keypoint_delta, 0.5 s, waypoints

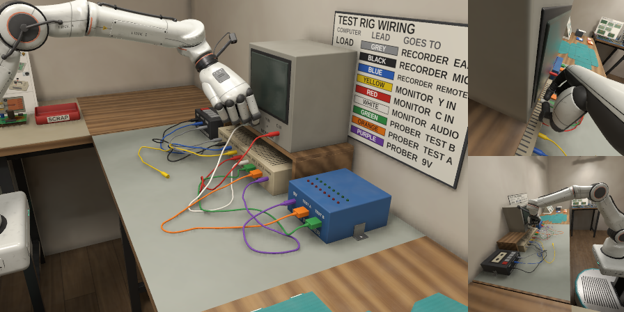R 43 375 1074, 34 92 18, 44 1 -90, 0, tips 24 54 154, 27 78 157, 9 65 86, -14 62 78, -32 60 70. Base. Camera 519, 0 40 92, 100 0 0

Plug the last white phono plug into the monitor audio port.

R503497502498500504502500495t504515492i502485492m500499502r499500501l501499502 B500500500
